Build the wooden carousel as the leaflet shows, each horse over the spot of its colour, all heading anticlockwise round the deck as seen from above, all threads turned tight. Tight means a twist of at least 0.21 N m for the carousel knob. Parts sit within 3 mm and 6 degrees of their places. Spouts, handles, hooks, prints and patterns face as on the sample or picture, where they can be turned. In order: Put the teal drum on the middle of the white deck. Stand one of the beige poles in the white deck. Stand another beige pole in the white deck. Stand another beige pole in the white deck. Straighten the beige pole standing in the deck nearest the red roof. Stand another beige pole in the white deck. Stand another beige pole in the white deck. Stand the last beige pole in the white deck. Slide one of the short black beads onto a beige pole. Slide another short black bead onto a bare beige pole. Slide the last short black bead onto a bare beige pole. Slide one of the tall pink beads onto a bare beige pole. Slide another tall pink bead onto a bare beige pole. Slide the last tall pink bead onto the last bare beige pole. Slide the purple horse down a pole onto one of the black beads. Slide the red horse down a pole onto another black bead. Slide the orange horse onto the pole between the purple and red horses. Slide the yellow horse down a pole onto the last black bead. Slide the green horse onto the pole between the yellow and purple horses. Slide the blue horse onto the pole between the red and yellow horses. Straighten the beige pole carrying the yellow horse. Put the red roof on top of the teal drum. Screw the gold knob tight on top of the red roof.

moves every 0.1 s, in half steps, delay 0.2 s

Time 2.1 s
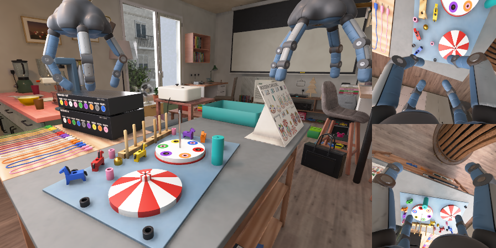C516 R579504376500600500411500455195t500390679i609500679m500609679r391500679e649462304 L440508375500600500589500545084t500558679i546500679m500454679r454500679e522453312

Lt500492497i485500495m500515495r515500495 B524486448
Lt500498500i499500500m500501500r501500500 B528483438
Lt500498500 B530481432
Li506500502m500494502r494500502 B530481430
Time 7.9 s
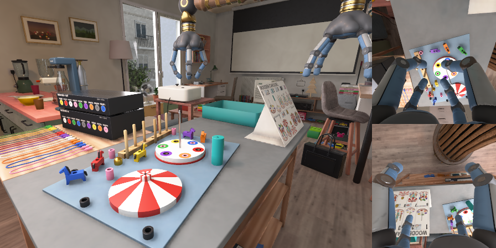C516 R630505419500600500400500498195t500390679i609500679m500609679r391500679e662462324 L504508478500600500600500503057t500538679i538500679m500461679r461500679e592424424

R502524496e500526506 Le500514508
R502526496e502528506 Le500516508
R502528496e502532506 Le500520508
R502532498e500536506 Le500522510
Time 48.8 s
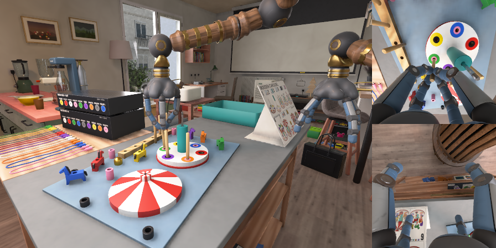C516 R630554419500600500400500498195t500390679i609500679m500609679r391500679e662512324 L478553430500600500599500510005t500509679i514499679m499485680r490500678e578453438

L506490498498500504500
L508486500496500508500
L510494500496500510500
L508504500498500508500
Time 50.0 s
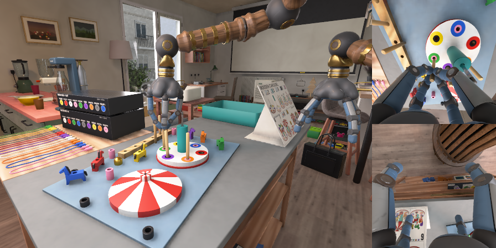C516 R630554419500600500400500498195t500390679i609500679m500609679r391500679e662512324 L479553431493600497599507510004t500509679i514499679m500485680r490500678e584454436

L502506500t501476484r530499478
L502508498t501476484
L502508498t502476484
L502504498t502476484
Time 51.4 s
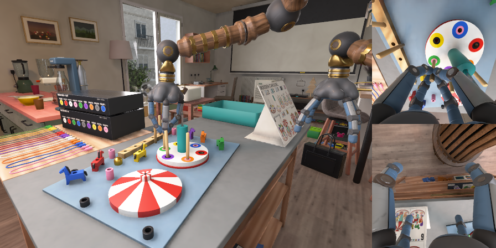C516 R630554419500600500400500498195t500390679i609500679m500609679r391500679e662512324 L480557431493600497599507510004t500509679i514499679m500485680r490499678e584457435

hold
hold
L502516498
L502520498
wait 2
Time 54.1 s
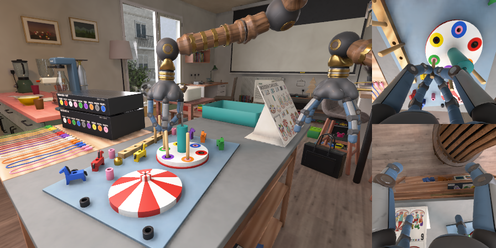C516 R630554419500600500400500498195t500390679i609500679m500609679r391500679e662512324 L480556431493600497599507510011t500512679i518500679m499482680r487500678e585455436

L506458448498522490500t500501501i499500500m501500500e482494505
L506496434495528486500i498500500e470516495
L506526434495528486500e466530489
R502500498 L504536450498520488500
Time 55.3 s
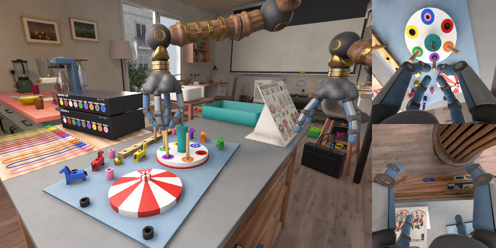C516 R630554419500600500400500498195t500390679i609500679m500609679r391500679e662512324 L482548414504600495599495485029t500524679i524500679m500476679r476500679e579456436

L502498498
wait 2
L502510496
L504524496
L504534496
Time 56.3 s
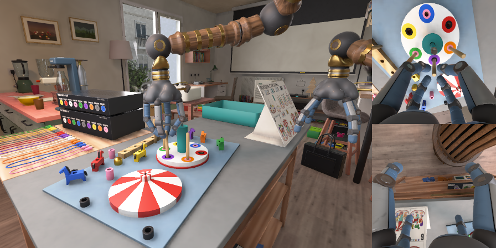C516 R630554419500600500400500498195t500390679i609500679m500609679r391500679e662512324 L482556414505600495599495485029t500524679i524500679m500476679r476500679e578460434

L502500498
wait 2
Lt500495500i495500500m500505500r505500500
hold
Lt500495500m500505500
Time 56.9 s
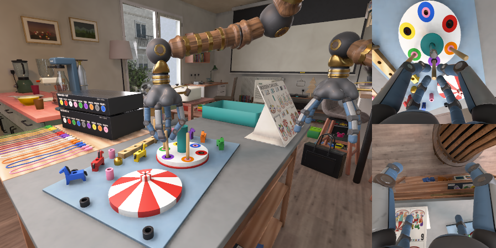C516 R630554419500600500400500498195t500390679i609500679m500609679r391500679e662512324 L482558413504600495599495485029t500524679i524500679m500476679r476500679e578461433

Lt500495500i495500500m500506500r505500500
Lt500495500i495500500m500505500r505500500
Lt500495500i495500500m500506500r505500500
Lt500500499i494500500m500506500r505500500
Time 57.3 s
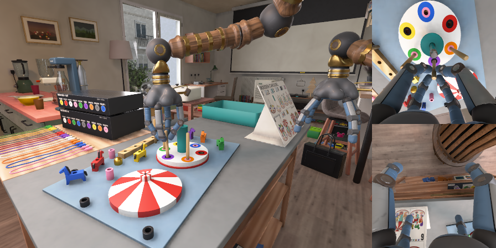C516 R630554419500600500400500498195t500390679i609500679m500609679r391500679e662512324 L482558413504600495599495485018t500518679i519500679m500481679r481500679e578461433

Li500501500m500506500r505500500
Lt500501499m500506499r505500500
Lt500498499i496500498m500503498r502500498
Lt500489495i483500491m500515491r514500491
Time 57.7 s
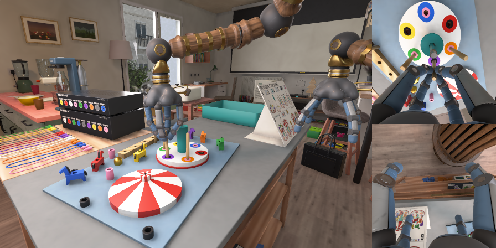C516 R630554419500600500400500498195t500390679i609500679m500609679r391500679e662512324 L482558414504600495599495485010t500516679i515499680m500486680r485500679e578461433

Lt500482490i473500484m499524483r523500484
Li473500483m500525483r524500484
Lt500483490m500525483
Lr524501484
Lt500483489i473501482m500526482
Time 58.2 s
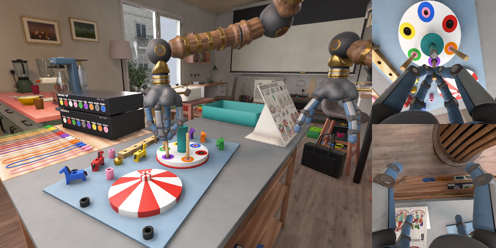C516 R630554419500600500400500498195t500390679i609500679m500609679r391500679e662512324 L482558413505600495599495485006t500514678i513500679m500489679r488499678e578461433

Lt500482489r525501483
Li472501481m500527481
Lt500481488i471501481r526501482
L502494498i471501480m501528480
Li470501480r527501481
Lt500480487i470501479m501529479
Li469501478r528501480
Lt500479487i468501478m500530478
Lt500478486i467501477m501531477r529501479
L502492498t500478485i467501476r530501478
L502490498i466501475m501532476
L502490498t500477485r531501477
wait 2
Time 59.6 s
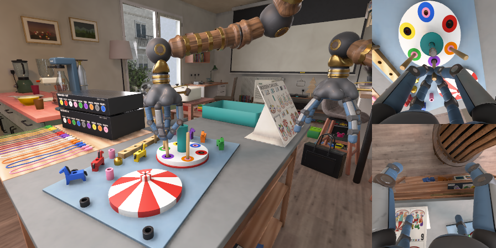C516 R630554419500600500400500498195t500390679i609500679m500609679r391500679e662512324 L482558413504600495599495485005t500514678i513499679m500489679r488499678e578461433

hold
L502502498
L502510498e494500500
L504512498
L506512496502500502500
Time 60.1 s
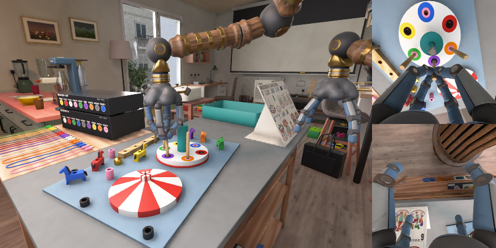C516 R630554419500600500400500498195t500390679i609500679m500609679r391500679e662512324 L482557414504600495599495485005t500514678i513499679m500489679r488499678e578461433

L506514494504500504500
L508514492504500504500
L508514490504500504500t500478485i466501475m500533475
L508514490504500504500
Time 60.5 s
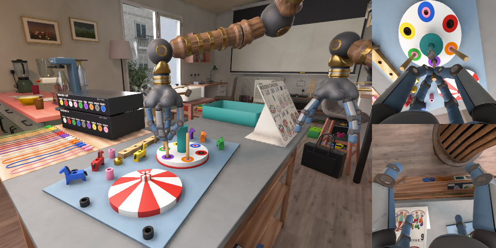C516 R630554419500600500400500498195t500390679i609500679m500609679r391500679e662512324 L482559413503600497599497485005t500514678i513499679m500489678r489499678e579461433

hold
hold
L504514496500500500500
hold
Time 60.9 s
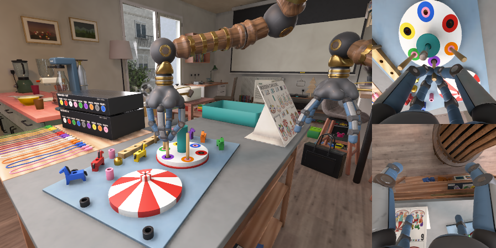C516 R630554419500600500400500498195t500390679i609500679m500609679r391500679e662512324 L483559412500600500599500485005t500514678i513499678m500489678r489499678e581462433

hold
L504508496
L504502496
L502494498
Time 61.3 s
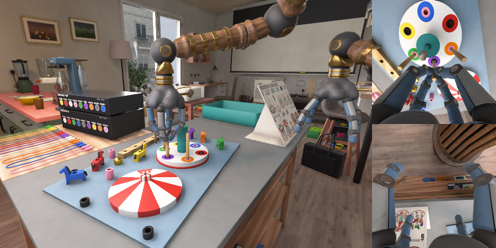C516 R630554419500600500400500498195t500390679i609500679m500609679r391500679e662512324 L483559412500600500599500484005t500514678i513499678m500489678r489499678e581462433

L502490498
hold
L504490498
hold
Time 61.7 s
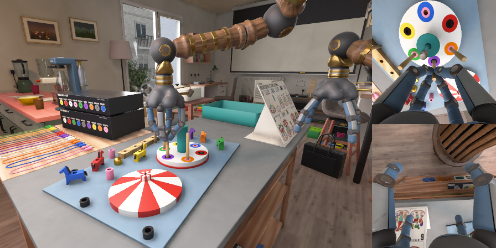C516 R630554420500600500400500498195t500390679i609500679m500609679r391500679e662512324 L483558412500600500599500485005t500514678i513499679m500489678r489499678e581462433

hold
hold
L500498498t500485491i477501485m500523485r522501486
L502500498t500496498i494500497m500506497r505500497
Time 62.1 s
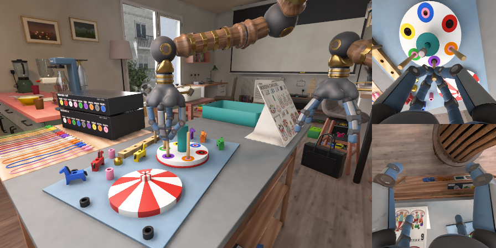C516 R630554419500600500400500498195t500390679i609500679m500609679r391500679e662512324 L483557412500600500599500485005t500514678i513499679m499489678r489499678e582461433

L502500498t500501500i501500500m500499500r499500500
L502496498t500501500i501500500m500499500r499500500
L502480498t500502499i501500499m500498499r499500499
L502458498t500502499i501500499m500498499r498500499
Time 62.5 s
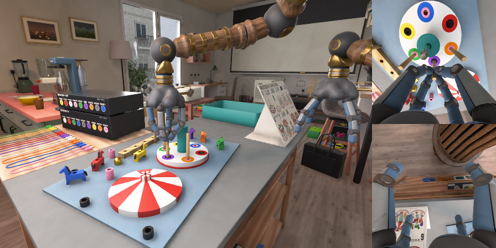C516 R630554419500600500400500498195t500390679i609500679m500609679r391500679e662512324 L483558412500600500599500485009t500516679i515499679m500488679r487499679e582462433

L500432504t500507499i508500499m500491499r492500499e501466518
L497420516t500509500i510501500m500489500r489501500e499456522
L484440547500502500500t500506501i508501500m500491500r491501501e489464518
L471474579t500501502i503501501m500495501r495501502e478476513
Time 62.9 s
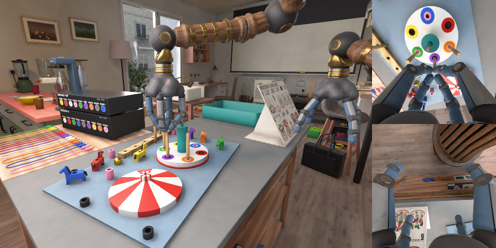C516 R630554419500600500400500498195t500390679i609500679m500609679r391500679e662512324 L482547413500600500599500484018t500521678i518499678m500483678r483499677e582458435

L464498595500502500500t500499501r499500501e470484509
L464506599500504500500e466488507
L464510597e462490505
L466510597502504502500e458492504
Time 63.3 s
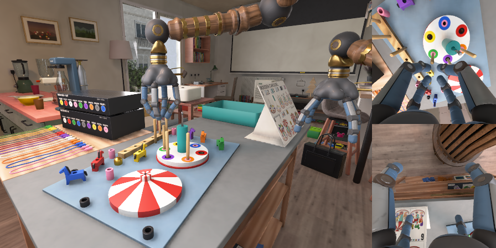C516 R630554419500600500400500498195t500390679i609500679m500609679r391500679e662511324 L477542428500600500599500483028t500524679i524500679m500476679r476500679e578451438

L468510595e454494502
L469512589502502502500e452496500
L478518565502502502500
L487524538
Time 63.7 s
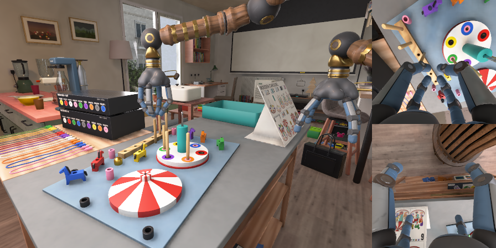C516 R630554419500600500400500498195t500390679i609500679m500609679r391500679e662512324 L468545452500600499598499481028t500524679i524500679m500476679r476500679e569449439

L497516514
hold
hold
hold
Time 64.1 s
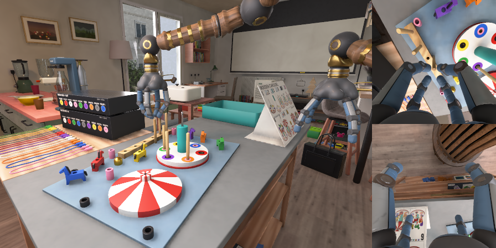C516 R630554419500600500400500498195t500390679i609500679m500609679r391500679e662512324 L465549460500600499598500480028t500524679i524500679m500476679r476500679e563450438

hold
hold
L502500498
L502500498
hold
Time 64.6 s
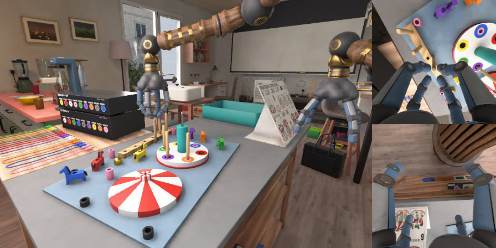C516 R630554419500600500400500498195t500390679i609500679m500609679r391500679e662512324 L465549460500600500598500480028t500524679i524500679m500476679r476500679e563450438

hold
L502510498
L502522496
L502534496
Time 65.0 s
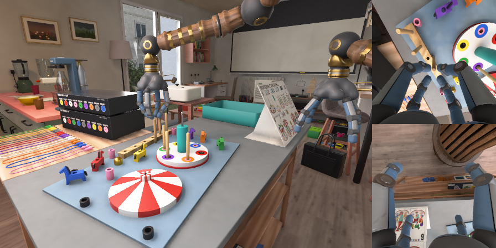C516 R630554419500600500400500498195t500390679i609500679m500609679r391500679e662512324 L465550460500600500598500480028t500524679i524500679m500476679r476500679e563451438

L500538498
L502530498
L502520498e486504497
Le490496500
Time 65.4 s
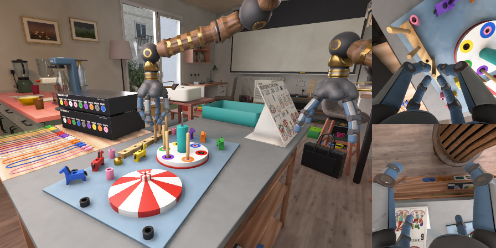C516 R630554419500600500400500498195t500390679i609500679m500609679r391500679e662512324 L465557460500600500598500480028t500524679i524500679m500476679r476500679e561454436

hold
L504498498
hold
Lt500497500i497500500m500503500r503500500
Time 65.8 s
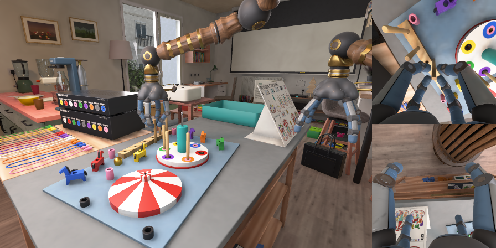C516 R630554419500600500400500498195t500390679i609500679m500609679r391500679e662512324 L465560460500600500598500480028t500524679i524500679m500476679r476500679e560455436

Lt500495500i494500500m500505500r505500500
Lt500495500m500505500r505500500
Lt500495500i494500500m500506500r505500500
Lt500495500i494500500m500506500r505500500
Lt500495500i494500500m500506500r505500500
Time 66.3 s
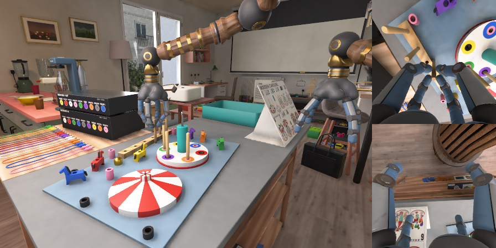C516 R630554419500600500400500498195t500390679i609500679m500609679r391500679e662512324 L465560460500600500598500480021t500520679i519500679m500480679r480500679e561455436

Lt500495500i493500500m500506500r506500500
Lt500495499i493500499m500506499r506500499
Lt500496498i492500496m500507496r507500496
Lt500487492i480500486m500520487r520500487
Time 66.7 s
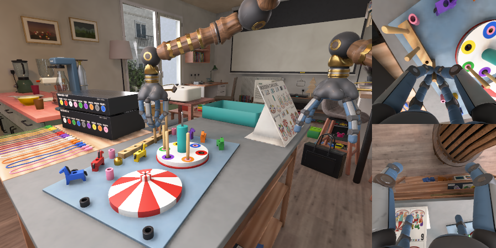C516 R630554419500600500400500498195t500390679i609500679m500609679r391500679e662512324 L465560460500600500598500480010t500514679i514500680m500485680r484500680e561455436

Lt500479486i469500476m501531477r531500478
Lt500477484i466500473m501534474r534500475
L502494498i467500475
L502478498m501533476r533500476
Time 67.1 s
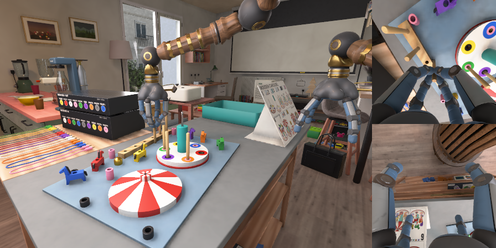C516 R630554419500600500400500498195t500390679i609500679m500609679r391500679e662512324 L465560460500600500598500480006t500513679i512500679m499487679r486500679e561455436

L502458498
L504432498
L508416496
L527426483e535468517
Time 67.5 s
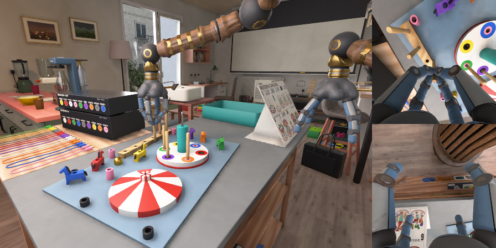C516 R630554419500600500400500498195t500390679i609500679m500609679r391500679e662512324 L465556460500600500598500480005t500512678i511500679m499487679r486500679e562453437

L553454466
L572490453
L582522447
L582538447e572520487
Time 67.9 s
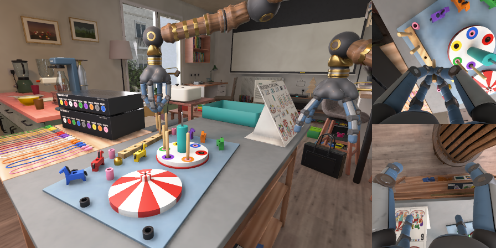C516 R630554419500600500400500498195t500390679i609500679m500609679r391500679e662511324 L468542458499600501598501480005t500512678i511500679m499487679r486500679e571447440

L574540453
L555536466
L531532479
L514518489
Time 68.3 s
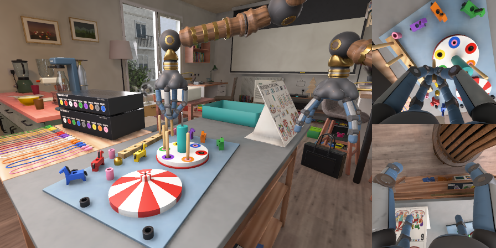C516 R630554419500600500400500498195t500390679i609500679m500609679r391500679e662511324 L487548446499600501598501480005t500512678i511500679m499487679r486500679e588451437

L504504496500500498500
L502498498
hold
hold
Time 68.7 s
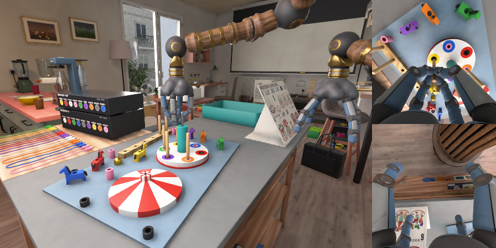C516 R630554419500600500400500498195t500390679i609500679m500609679r391500679e662511324 L491553443500600500598500480005t500512678i511500679m499487679r486500679e591454435

hold
hold
L502496498
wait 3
L502502500
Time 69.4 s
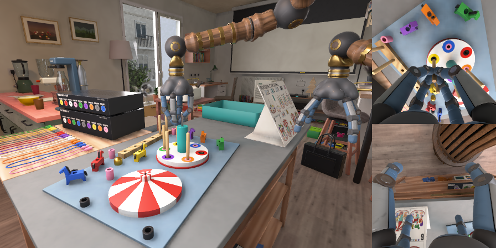C516 R630554419500600500400500498195t500390679i609500679m500609679r391500679e662511324 L491553443500600500598500480005t500512678i511500679m499487679r486500679e591454436

L504506502
L504506500
L502506498
L502508498
L502508498
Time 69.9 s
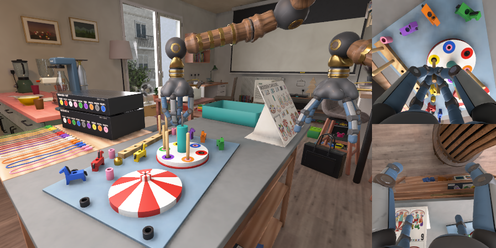C516 R630554419500600500400500498195t500390679i609500679m500609679r391500679e662511324 L492554444500600500598500480005t500512678i511500679m499487679r486500679e591455435

L502504498
hold
hold
L504506498
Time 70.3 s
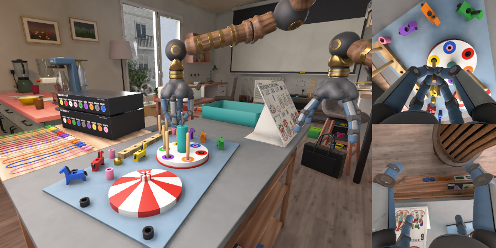C516 R630554419500600500400500498195t500390679i609500679m500609679r391500679e662511324 L492556444500600500598500480005t500512678i511500679m499487679r486500679e591455435

L504512500
L504516500
L504518500
L506520500
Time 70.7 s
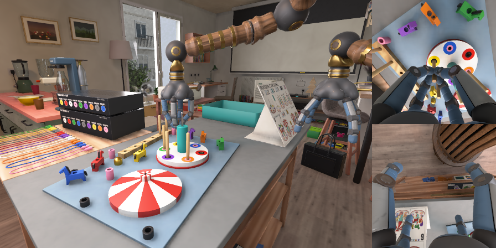C516 R630554419500600500400500498195t500390679i609500679m500609679r391500679e662511324 L492557444500600500598500480005t500512678i511500679m499487678r486500678e591456435

L506518500
L504512500
hold
hold
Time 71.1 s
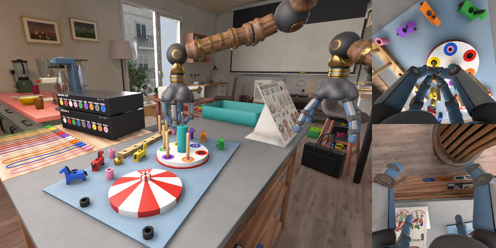C516 R630554419500600500400500498195t500390679i609500679m500609679r391500679e662511324 L492559444500600500598500480005t500512678i511500679m499487678r486500678e591457434

L504508500t500489493i483500489m500518489r518500489
L504506500t500499500i499500500m500501500r501500500
L504504500t500501500i501500500m500499500r499500500
L504502498t500501500i501500500m500499500r499500500
L502498498t500502499i502500499m500499499r499500499
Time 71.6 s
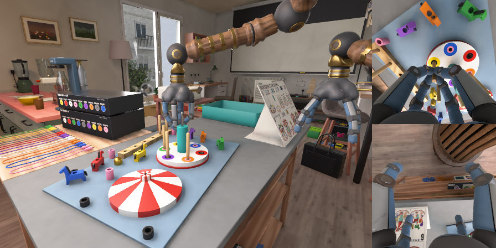C516 R630554419500600500400500498195t500390679i609500679m500609679r391500679e662512324 L492559444500600500598500480006t500513678i512500679m499487679r486500679e591457434

L502490498t500502499i502500499m500498499r498500499
L502476498t500509499i511500499m500491499r492500499e500484508
L502462498t500509501i510500500r491500500
L500442500t500507501r494500501
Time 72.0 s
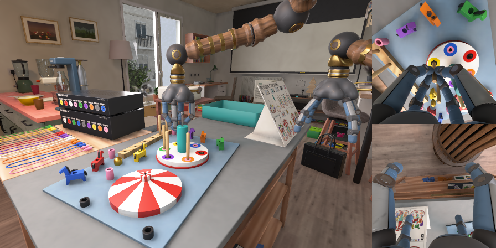C516 R630554419500600500400500498195t500390679i609500679m500609679r391500679e662512324 L492559444500600500598500480011t500515678i514500679m499484679r483500679e591457434

L496428506
L483436527e483466519
L466458549500498500500e459470520
L450484566500496500500e441482516
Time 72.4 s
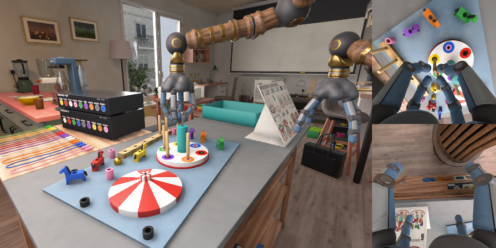C516 R630554419500600500400500498195t500390679i609500679m500609679r391500679e662511324 L492548445500600500598500480028t500524679i524500678m499476678r476500679e593452437

L445502572500496500500e430492511
L445508574e426498505
L447508574500498500500e424496501
L451512570502496502500e422498499
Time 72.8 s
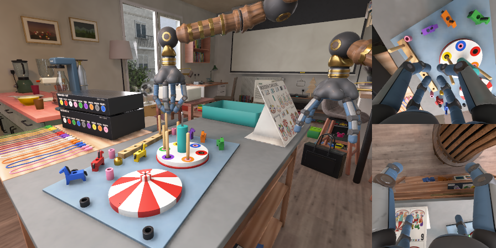C516 R630554419500600500400500498195t500390679i609500679m500609679r391500679e662512324 L482543459500600500598500482028t500524679i524500679m499476678r476500679e581447440

L456514562
L470518543502498502500
L483520525
L496514508
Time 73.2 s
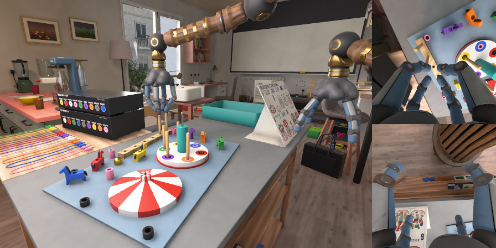C516 R630554419500600500400500498195t500390679i609500679m500609679r391500679e662511324 L470546474500600499599499484028t500524679i524500679m499476678r476500679e564446440

L504504500
L504498498
L502498498502500500500
L502500498
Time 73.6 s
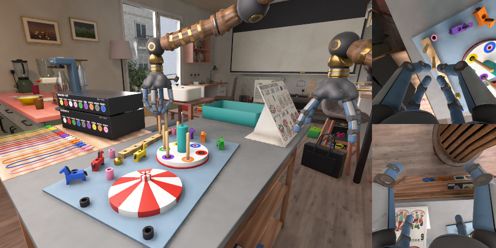C516 R630554419500600500400500498195t500390679i609500679m500609679r391500679e662511324 L468549478500600499599500484028t500524679i524500679m499476678r476500679e560448439

L502510496
L502522496
L502532498
L502536498
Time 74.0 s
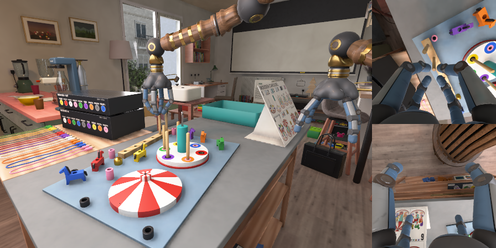C516 R630554419500600500400500498195t500390679i609500679m500609679r391500679e662511324 L468550478500600500599500484028t500524679i524500679m499476678r476500679e560448438

L502532496
L502520498e486506495
L502508500
hold
